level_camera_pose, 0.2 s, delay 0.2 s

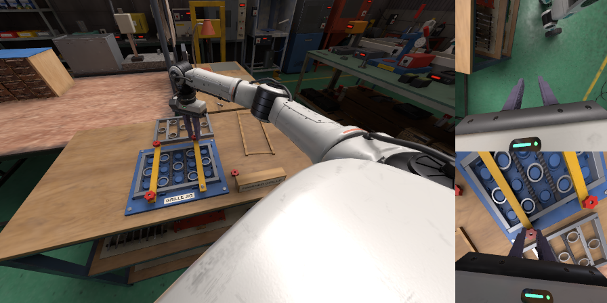R -146 422 523, 0 100 0, -92 0 40, 27. L -483 311 -177, 0 100 0, 60 0 -80, 38. Base. Head -43 45. Camera 1337, 0 70 71, 100 0 0
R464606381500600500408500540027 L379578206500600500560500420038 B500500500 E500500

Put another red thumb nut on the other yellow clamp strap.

R464606381500600500475500597000
